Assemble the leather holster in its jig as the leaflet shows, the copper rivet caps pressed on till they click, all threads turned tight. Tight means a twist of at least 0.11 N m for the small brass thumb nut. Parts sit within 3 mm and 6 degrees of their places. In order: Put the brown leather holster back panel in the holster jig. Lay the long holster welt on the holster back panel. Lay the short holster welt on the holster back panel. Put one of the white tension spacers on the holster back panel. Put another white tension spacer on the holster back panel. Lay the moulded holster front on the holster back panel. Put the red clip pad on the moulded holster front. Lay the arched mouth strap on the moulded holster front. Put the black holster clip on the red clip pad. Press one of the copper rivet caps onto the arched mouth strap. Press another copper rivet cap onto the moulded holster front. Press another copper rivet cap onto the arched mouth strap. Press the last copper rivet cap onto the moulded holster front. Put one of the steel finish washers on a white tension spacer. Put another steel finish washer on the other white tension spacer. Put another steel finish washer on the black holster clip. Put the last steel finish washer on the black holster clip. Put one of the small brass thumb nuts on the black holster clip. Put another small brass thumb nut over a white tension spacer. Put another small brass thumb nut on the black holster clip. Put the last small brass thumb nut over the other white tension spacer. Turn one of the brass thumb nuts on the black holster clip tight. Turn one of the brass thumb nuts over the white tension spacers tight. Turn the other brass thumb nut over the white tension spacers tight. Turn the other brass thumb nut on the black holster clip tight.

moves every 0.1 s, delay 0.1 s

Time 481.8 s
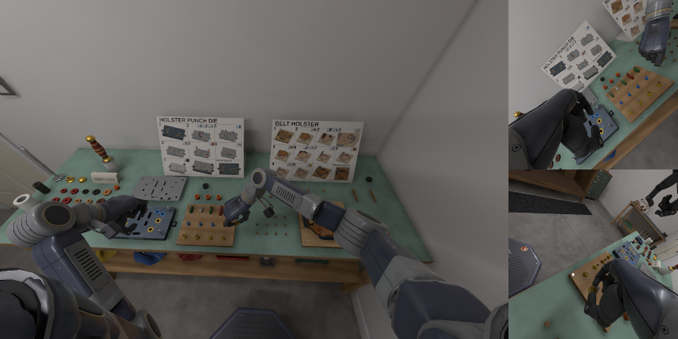C548 R482676336500600500408500461005t518533606i518560608m507545562r490543556l478542550e560613299 L410639319500600500477500403011t518472606i518435608m506457574r490460566l478461560e435639250 E503548

hold
hold
hold
hold
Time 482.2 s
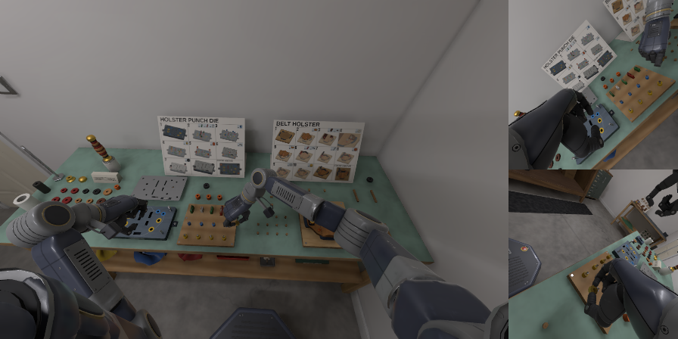C548 R482676336500600500408500461005t518533606i518560608m507545562r490543556l478542550e561613299 L411639319500600500477500403011t518472606i518435608m506457574r490460566l478461560e436639250 E503548

hold
hold
R510499499500504500500
R523500499500509500500
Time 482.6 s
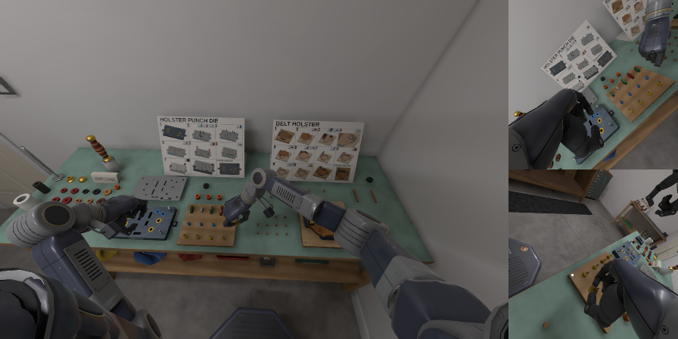C548 R482676336500600500408500461005t518533606i518560608m507545562r490543556l478542550e561613299 L411639319500600500477500403011t518472606i518435608m506457574r490460566l478461560e436639250 E503548

R535501499500513500500
R544501499500517500500
R549501499500519500500e537513467
R550501499500520500500e534512465
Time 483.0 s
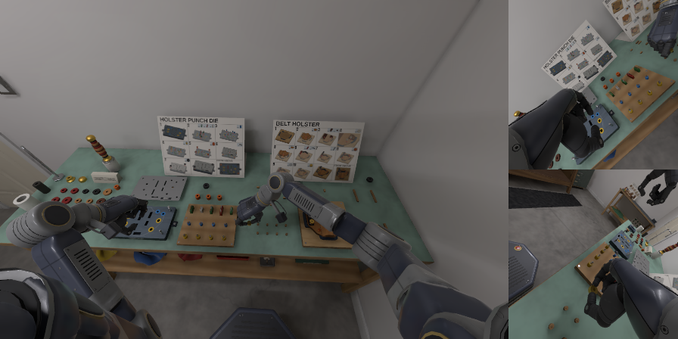C548 R496677336500600500402500480005t518533606i518560608m507545562r490543556l478542550e574618290 L411639319500600500477500403011t518472606i518435608m506457574r490460566l478461560e436639250 E503548

R550502499500520500500e528512462
R549502499500520500500e521511461
R550501500500520499500e516510462
R550501500500520499500e512509464
